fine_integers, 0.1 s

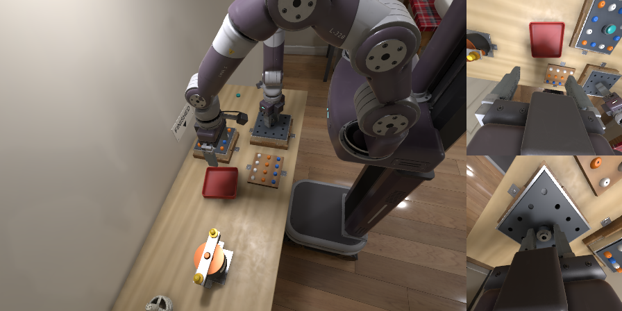R 345 -64 80, 0 0 -100, 56 83 0, 38. L 457 238 244, 0 0 -100, 0 -100 0, 94. Base. Camera 226 624 800, 26 -54 -80, -95 -27 -12
34464,-6369,8000,9189,30011,47,3834,45701,23805,24403,31406,0,-36,9400,0,0,0

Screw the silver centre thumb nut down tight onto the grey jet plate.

34495,-6414,8045,1789,31275,98,34,45674,23790,24420,31409,0,-43,9400,-18,11,1
